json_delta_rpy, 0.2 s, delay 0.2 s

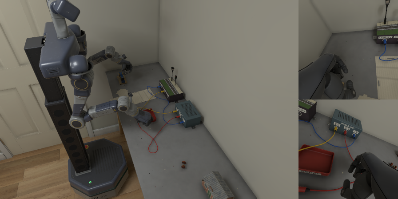R 378 -267 62, 3 16 -99, 94 -33 -2, 10, tips 18 30 106, 18 65 108, 7 44 74, -10 40 66, -21 39 59. L 397 197 138, 7 -26 -96, -81 -57 9, 10, tips 18 -29 106, 18 -65 107, 7 -43 75, -10 -40 66, -21 -39 60. Base. Camera 131 -1127 1020, 24 72 -65, 95 -32 -1

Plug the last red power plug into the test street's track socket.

{"right": {"position": {"x": -7.7, "y": 1.6, "z": -8.8}, "rotation": {"roll": 0.0, "pitch": -0.5, "yaw": 4.9}}}
